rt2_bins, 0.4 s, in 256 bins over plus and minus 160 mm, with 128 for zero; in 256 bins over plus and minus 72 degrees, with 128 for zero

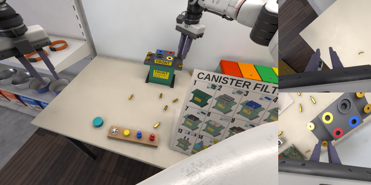R 587 -470 158, 0 -1 -100, 99 10 0, 22. L 575 148 215, 0 0 -100, 36 -93 0, 34. Base. Head -23 49. Camera 142 -31 512, 61 -26 -75, -39 -92 0

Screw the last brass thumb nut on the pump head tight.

0 127 128 128 128 128 46 255 128 128 128 128 128 128 187 128 128 128 128 128
